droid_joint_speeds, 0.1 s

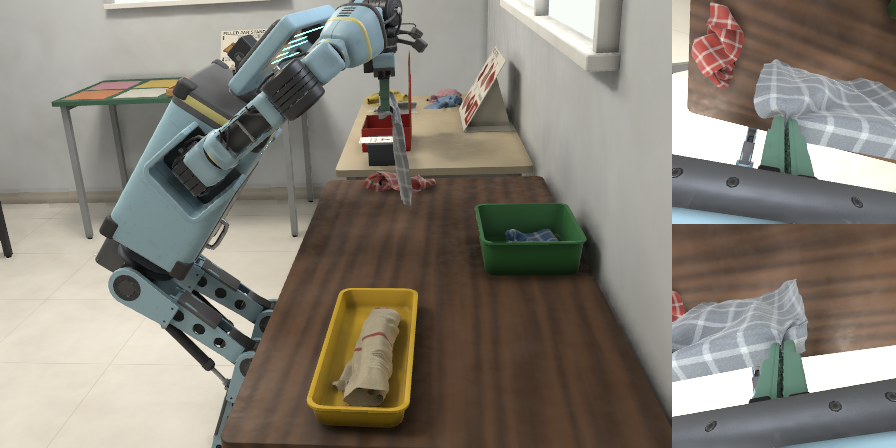R joints 163 25 -91 78 121 -111 55, 504 -139 316, 0 1 -100, 6 -100 -1, 2. L joints 158 9 -82 69 117 -113 70, 497 32 318, 1 0 -100, 5 -100 0, 2. Torso joints 274. Base. Camera 582 -1757 645, -12 93 -35, 99 11 -6

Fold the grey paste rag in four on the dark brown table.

[0.10, 0.13, 0.12, 0.42, 0.23, 0.03, 0.51, 0.97, 0.03, 0.20, 0.15, 0.47, 0.13, 0.03, 0.19, 0.97, 0.000, 0.000, 0.000, 0.00]
